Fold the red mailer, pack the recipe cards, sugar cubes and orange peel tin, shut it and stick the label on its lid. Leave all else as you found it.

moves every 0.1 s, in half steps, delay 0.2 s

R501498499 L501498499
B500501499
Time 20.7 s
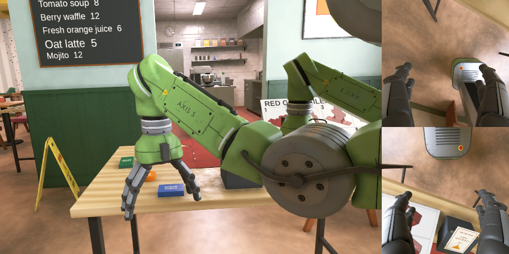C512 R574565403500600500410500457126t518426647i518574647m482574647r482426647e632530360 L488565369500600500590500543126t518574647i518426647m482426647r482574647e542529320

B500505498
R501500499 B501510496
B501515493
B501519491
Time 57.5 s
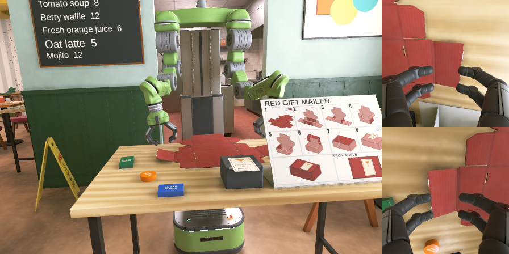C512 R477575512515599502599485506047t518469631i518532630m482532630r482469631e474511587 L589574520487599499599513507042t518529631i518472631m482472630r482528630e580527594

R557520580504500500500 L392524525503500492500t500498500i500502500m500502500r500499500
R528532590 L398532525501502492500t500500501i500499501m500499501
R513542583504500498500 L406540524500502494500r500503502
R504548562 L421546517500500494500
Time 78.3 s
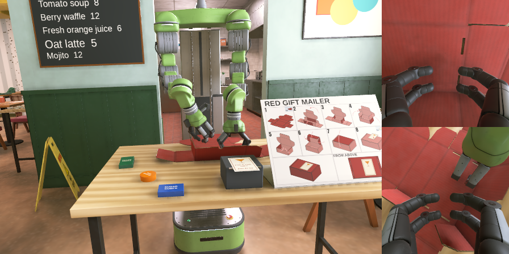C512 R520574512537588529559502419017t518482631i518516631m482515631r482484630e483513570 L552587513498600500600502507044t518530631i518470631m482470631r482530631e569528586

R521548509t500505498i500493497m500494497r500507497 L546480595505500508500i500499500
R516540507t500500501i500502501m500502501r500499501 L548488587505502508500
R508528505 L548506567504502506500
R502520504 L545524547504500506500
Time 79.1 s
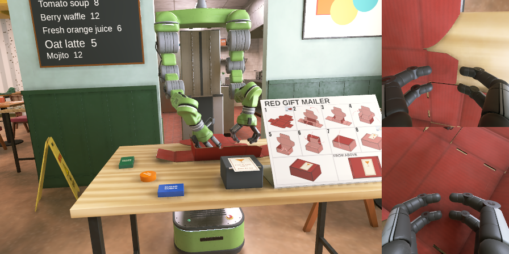C512 R527589515539587531562500421014t518485631i518515631m482513629r482485629e485520569 L569588543486599504599514506047t518532631i518468630m482468631r482532631e575529617

Rm500503502 L488512499
Rm500503503r500500503 L480510501
L482508501r500501503
L484508501r500500503
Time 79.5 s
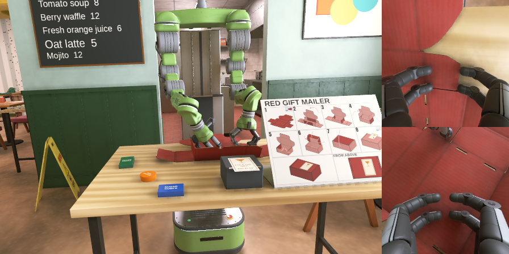C512 R527589515539587530562500421014t518485631i518515631m482513629r482485629e485520569 L568592543486599504599514507048t518532630i518468630m482468631r482531629e575531617

Rm500504504r500499504 L488504501
L488498499t500496500r500498503
L490492499t500495500r500497503
Rm500505504r500499504 L492488499t500494499r500496502
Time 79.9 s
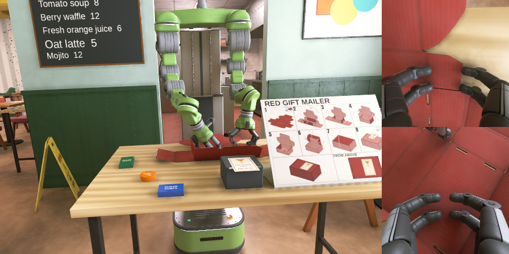C512 R527589515539587530562500421014t518485631i518515631m482513629r482485629e485520569 L567591543487599504599513507051t518535631i518468630m482468631r482535630e575531617

L492482499r500495501
Rr500498504 L492478499t500498499r500494499
Rm500506505r500498505 L488476499t500501500r500492498
L486474499t500502500r500491497
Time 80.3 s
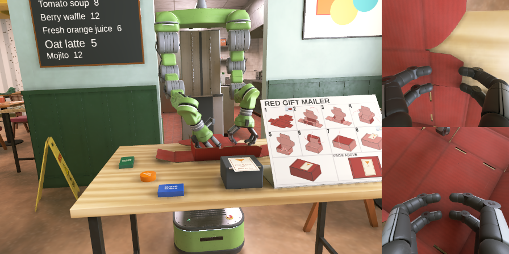C512 R527589514539587530562500421014t518485631i518515631m482514630r482486629e485520569 L565588543486599504599514507045t518530631i518468630m482468631r482537634e575530617

L480472499r500489497
Rr500497505 L480474499r500488496
Rm500507505 L502478500r500486495
L524490502r500485495e498502502
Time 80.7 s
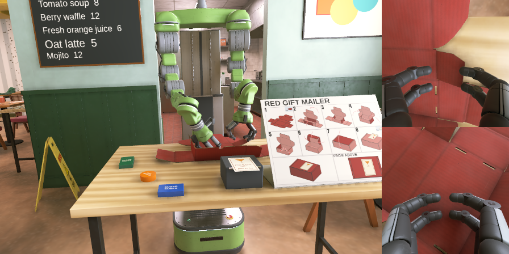C512 R526589514538587530562500421014t518485631i518515631m482514630r482486630e485520569 L563582542486599504599514507047t518531631i518468630m482468631r482539633e575528616

L536524502r500492497
Rr500496505 L532556502r500503501
Rm500507505 L510554499r500506502
Rm500508505r500495505 L486536499r500506502
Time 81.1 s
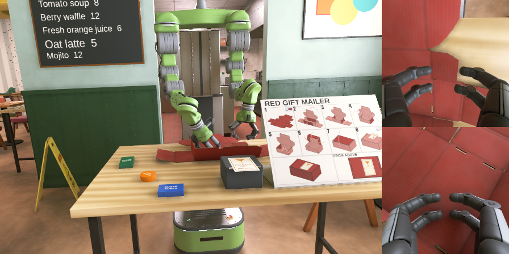C512 R526589514539587530562499421014t518485631i518515631m482514630r482486630e485521569 L567583543485599504599514507047t518532631i518468630m482468631r482525628e575529616

L472518498
Rr500495505 L468502498r500502501
L470484498
Rm500509505r500494505 L478468499t500498500i500503500m500503500r500498501
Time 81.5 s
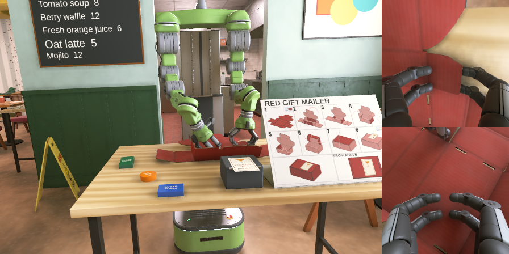C512 R526589514539587530562500421014t518485631i518515631m482514630r482486630e485521569 L565591543486599504599514507048t518532631i518468630m482468631r482531630e575531616

L478460499500500500500t500497500i500505499m500505499r500495499
L474462498t500492498i500512496m500512496r500488496
Rm500510505r500494505 L466468498t500488495i500518492m500518491r500481491
Rr500493505 L460474497t500487495i500519491m500519491r500480490
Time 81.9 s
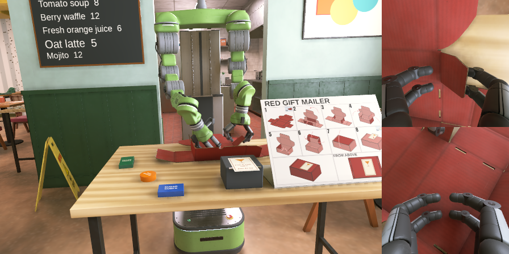C512 R526589514539587530562500421014t518485631i518515631m482514630r482486630e485521569 L560584542486599504599514506043t518530631i518472630m482472630r482529631e576529616

L454484495t500492497i500512495m500512495r500486493
L452496495t500492499i500508499m500508500r500490498
L454510497t500494500i500504502m500504502r500495501
Rr500493505 L456520497t500496501i500501503m500501503r500498503
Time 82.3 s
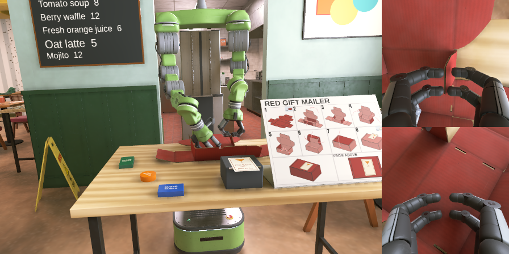C512 R526589514539587530562499421014t518485631i518515631m482515630r482486630e485521569 L551580542486599504599514507010t518517626i518491622m482490622r482510622e576527614

L464526498t500505505i500490507m500489507r500509508
Rm500510505r500493505 L472530498i500489506r500512508
L478534499t500505503m500491504r500513507
Rr500492505 L484532499i500497501m500497501r500509504
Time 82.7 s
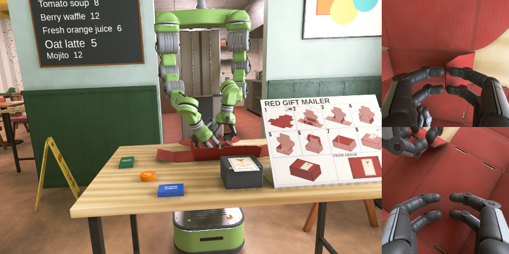C512 R527589514539587530562499421014t518485631i518515631m482515630r482485630e485521569 L542584541486599504599514507011t518515629i518487628m482487628r482512628e575528611

L492518499
hold
Lr500502502
Rm500510505 Lr500501502
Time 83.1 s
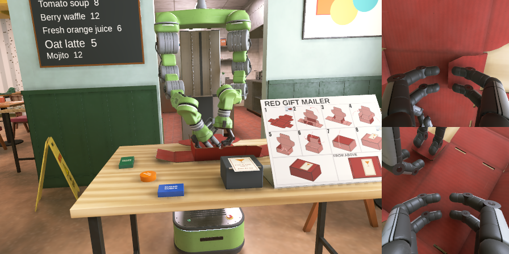C512 R527589514539587530562499421014t518485631i518515631m482515630r482485630e485521569 L539589541486599504599514507020t518518631i518482630m482482630r482521631e575530610

L504504500r500500502
Rr500492505 L512484495
L525464488t500498500i500502500m500503500r500499501
Re500502500 L541460483t500499500m500502500r500496499e499496492
L553468479500500502500t500497498i500505498m500505498r500493496
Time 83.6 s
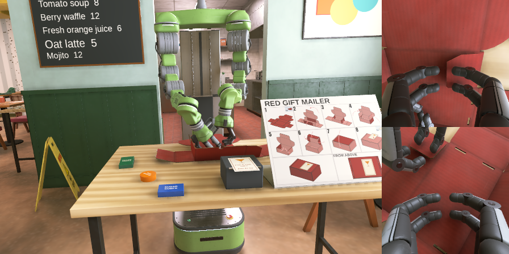C512 R527589514539587530562499421014t518485631i518515631m482515630r482485630e485521569 L541586540486599504599514506020t518518631i518482630m482482630r482521632e575529610

Rm500510505r500492505 L561482486493498508500t500494496i500510495m500510495r500487493
L562494496489498511500t500493497i500510495
L544500503491498507500t500494498i500508496m500508496r500492496
L520500501t500503503i500497504m500497504r500503504
